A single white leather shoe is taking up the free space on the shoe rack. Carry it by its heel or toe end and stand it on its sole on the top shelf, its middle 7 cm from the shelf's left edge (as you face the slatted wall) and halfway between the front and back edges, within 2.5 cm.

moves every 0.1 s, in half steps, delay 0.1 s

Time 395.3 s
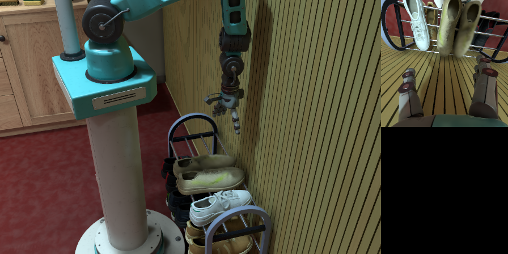C535 R535694538499600500455500589106t500436622i519562623m500562623r481562623

hold
R498504494t500503500i500496500m500496500r500496500
R492510486t500505500i500495500m500495500r500495500
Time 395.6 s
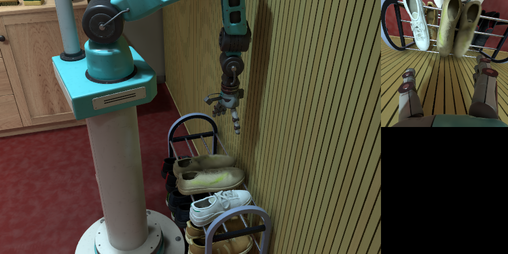C535 R535694538500600500455500589106t500436622i519562623m500562623r481562623

R486522471
R479534455t500504500i500496500m500496500r500496500
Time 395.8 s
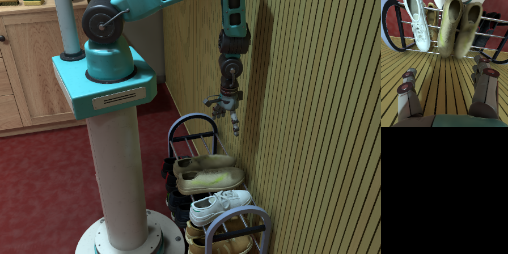C535 R533697534499600500455500589102t500440622i519558624m500558624r481558624

R471544441t500503500i500497500m500497500r500497500
R465550432t500502501i500499500m500499500r500499500
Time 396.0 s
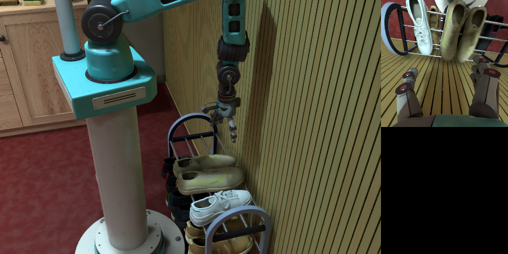C535 R530701528499600500455500589099t500442622i519556624m500556624r481556624

R462554427t500512502i500494501m500494501r500494501
R462556425t500501499i500499499m500499499r500499499
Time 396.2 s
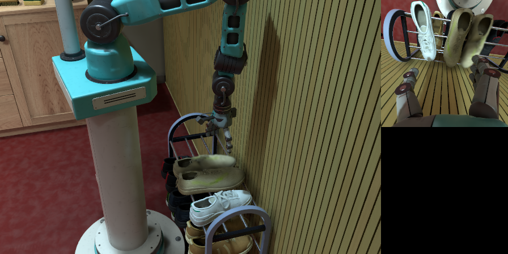C535 R526707520499600500455499589096t500444623i519555624m500555624r481555624

R462558427t500505501i500497501m500497501r500497501
R465558428t500513501i500493501m500493501r500493501
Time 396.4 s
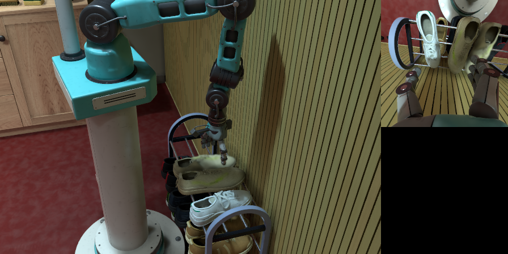C535 R521714512499600500455499589091t500447623i519553624m500553624r481553624

R466562430t500500499i500499500m500499500r500499500
R466566434t500496498i500503499m500503499r500503499
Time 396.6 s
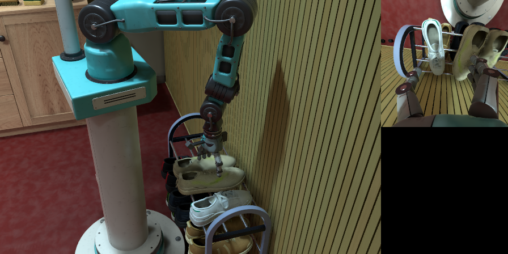C535 R517721504500600501455499589082t500453624i519549624m500549624r481549624

R472566444
R479564457i500504499m500504499r500504499
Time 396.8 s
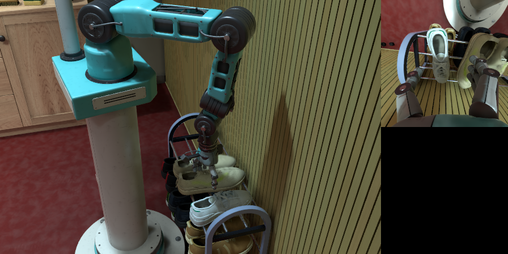C535 R514728498500600501455499589091t500447622i519553624m500553624r481553624

R486552471
R492536486
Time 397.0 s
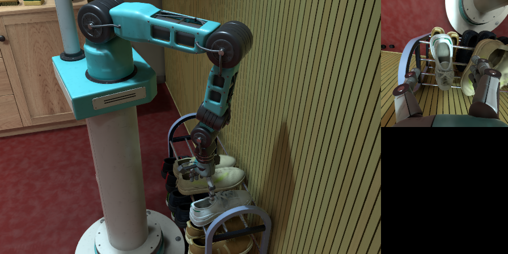C535 R512734494500600501455499589094t500445622i519554623m500554623r481554623

R498520496
R500508500
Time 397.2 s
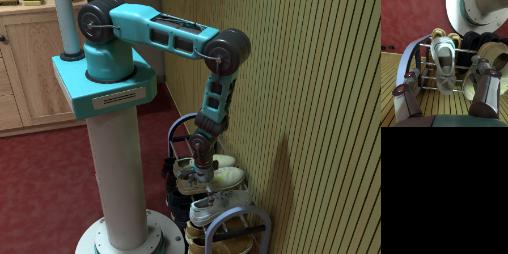C535 R512737494500600501455499589094t500445622i519554623m500554623r481554623

hold
hold
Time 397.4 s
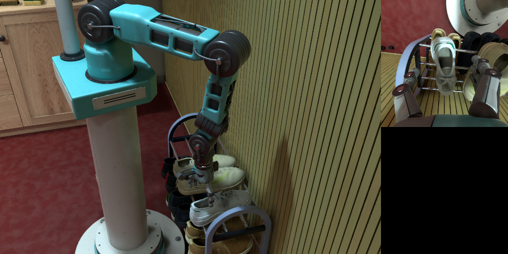C535 R512737493500600500455500589095t500445622i519554623m500554623r481554623

R500514500t500503500i500498500m500498500r500498500
R502530499t500506500i500495500m500495500r500495500
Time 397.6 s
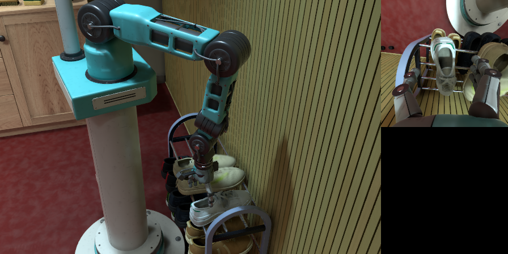C535 R512738493500600500455500589094t500445622i519554623m500554623r481554623

R502552499
R501568502499500498500i500495500m500495500r500495500
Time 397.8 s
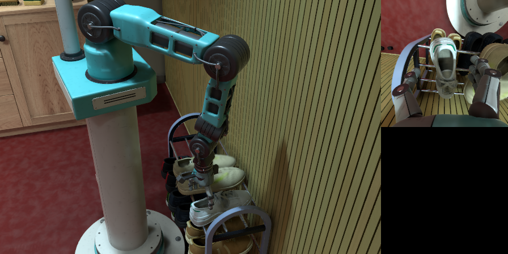C535 R512742493500600500455500589089t500448622i519551623m500551623r481551623

R501576502t500506502i500497501m500497501r500497501
R502576499t500498500i500499500m500499500r500499500
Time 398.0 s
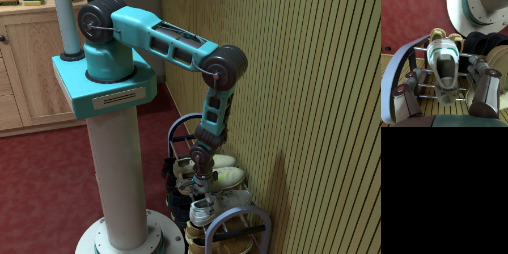C535 R512750494500600500455500589084t500450622i519549623m500549623r481549623

R500558500t500501500i500499500m500499500r500499500
R500536500t500506500i500496500m500496500r500496500
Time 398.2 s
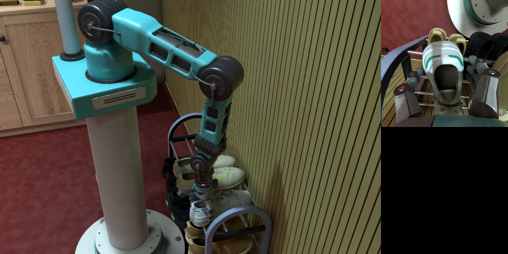C535 R513758493500600500455500589083t500451622i519548624m500548624r481548624

R500518500t500500499i500499500m500499500r500499500
Rt500504500i500498500m500498500r500498500
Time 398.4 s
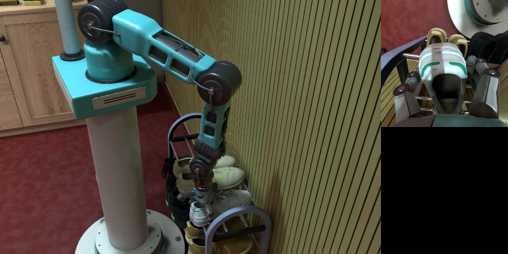C535 R512761494500600500455500589078t500453622i519546623m500546623r481546623

Rt500498500i500501500m500501500r500501500
hold
Rt500500499i500499500m500499500r500499500
Rt500504500i500496500m500496500r500496500
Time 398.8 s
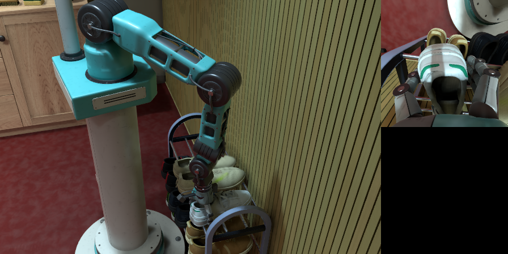C535 R512761494500600500455500589079t500452622i519546623m500546623r481546623

Rt500505500
Rt500505500i500496500m500496500r500496500
Rt500499500i500496500m500496500r500496500
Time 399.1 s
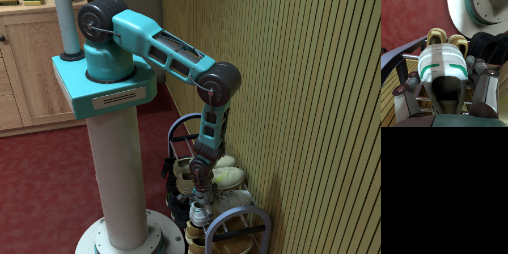C535 R513761494500600500455500589075t500454622i519544623m500544623r481544623

Ri500496500m500496500r500496500
Ri500496500m500496500r500496500
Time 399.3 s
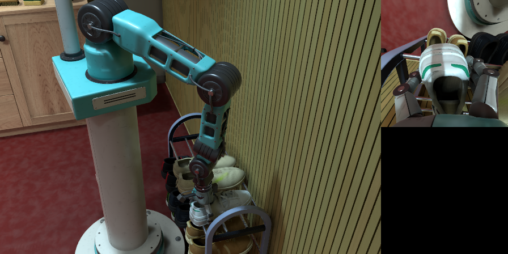C535 R513761494500600500455500589072t500455622i519542623m500542623r481542623

Ri500495500m500495500r500495500
Ri500495500
Ri500495500m500495500r500495500
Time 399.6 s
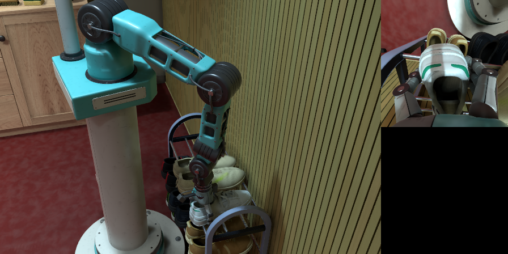C535 R512761494500600500455500589071t500453622i519538623m500539623r481539623

R502500499i500495500m500500499r500500499
Rt500509500i500498500m500498500r500498500
Rt500521499i500493499m500493499r500493499
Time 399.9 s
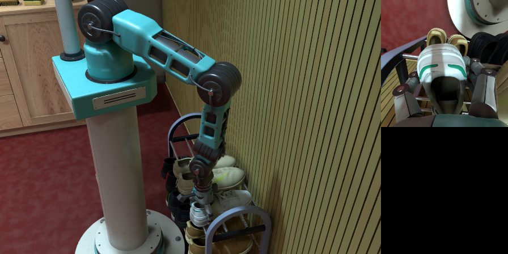C535 R513761494500600500455500589070t500452622i519536623m500537623r481537623

Rt500532496i500488498m500486499r500486499
R500498500t500533495i500484498m500483498r500484498
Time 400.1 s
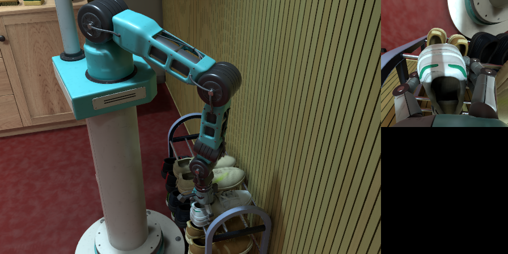C535 R513762493500600500455500589066t500456622i519536623m500537623r481537623

R500490500t500532494i500481497m500481497r500481497
R500478500i500481497m500481497r500481497
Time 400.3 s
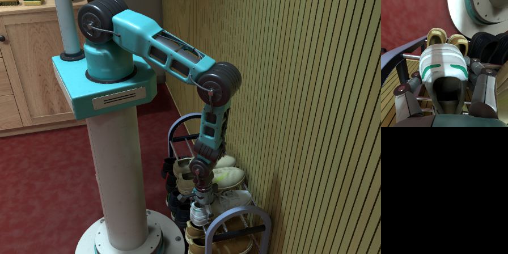C535 R513761493500600500455500589062t500459622i519536623m500536623r481536623

R500460500502500495500
R498444501503500492500
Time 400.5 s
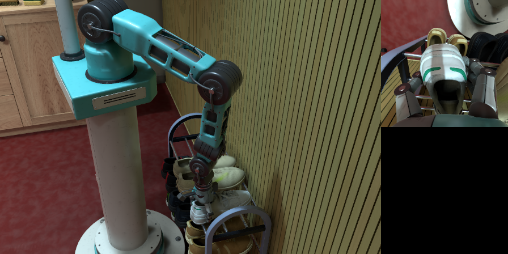C535 R513758494501600500455500589059t500461621i519533623m500534623r481534623

R500434500505500491500
R499438498505500491500
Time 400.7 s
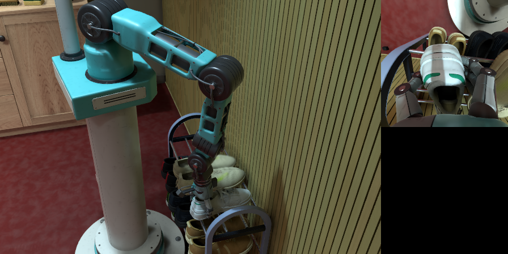C535 R513751494504600501455500589058t500461621i519533622m500533623r481534623

R499454498504500494500
R500470500
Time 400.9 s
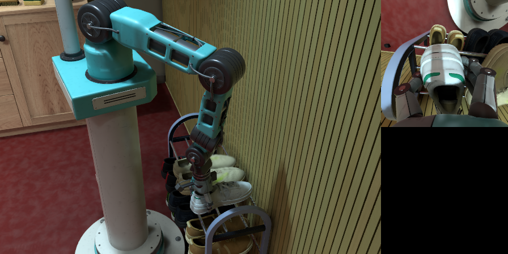C535 R513745493506600503455500589057t500461621i519532622m500533623r481533623

R500484500501500497500
hold
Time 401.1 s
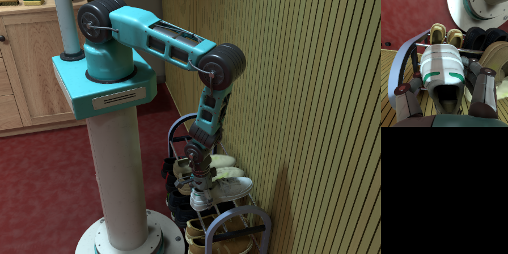C535 R513743493507600503455500589057t500461621i519532622m500533623r481533623

hold
hold
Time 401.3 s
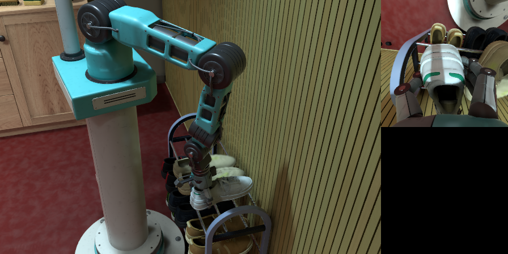C535 R513742493507600503455500589057t500461621i519532622m500533623r481533623

hold
R499488503
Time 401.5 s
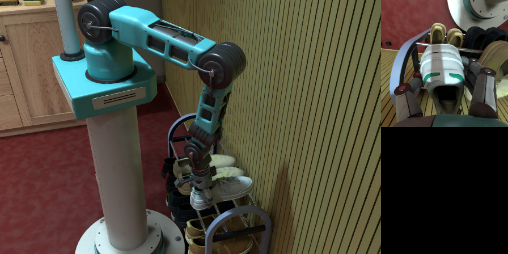C535 R513742493507600503455500589057t500461621i519532622m500533623r481533623

R499474507501500497500
R495460524
